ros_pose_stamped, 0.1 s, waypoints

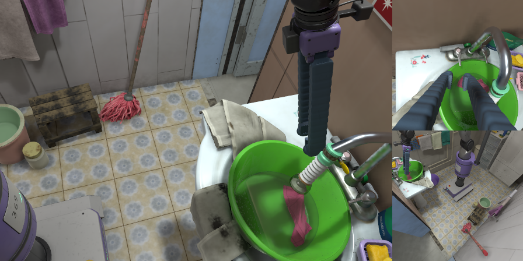R 835 -111 979, 29 -20 -93, -25 -96 13, 29. Camera 403 -392 1580, 25 50 -83, 95 -30 10
pose: {position: {x: 0.8345, y: -0.1110, z: 0.9790}, orientation: {x: 0.977, y: -0.115, z: 0.160, w: 0.084}}
gripper: {position: 0.0292}

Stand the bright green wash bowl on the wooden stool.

pose: {position: {x: 0.8094, y: -0.1030, z: 0.9865}, orientation: {x: 0.968, y: -0.189, z: 0.149, w: 0.064}}
gripper: {position: 0.0332}
